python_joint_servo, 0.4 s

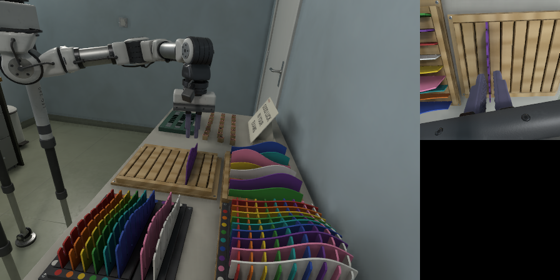R joints -32 100 85 84 81 96 27, 804 -102 125, 0 -1 -100, -98 -18 0, 12. Torso joints 566. Base. Camera 885 -706 397, -4 90 -43, 99 9 10
arm.servo_j([-0.567, 1.742, 1.486, 1.465, 1.407, 1.667, 0.478])
arm.gripper.move(0.012)
torso.move(0.566)
base.move(0.000, 0.000, 0.000)

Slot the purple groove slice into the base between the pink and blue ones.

arm.servo_j([-0.604, 1.669, 1.541, 1.492, 1.473, 1.608, 0.691])
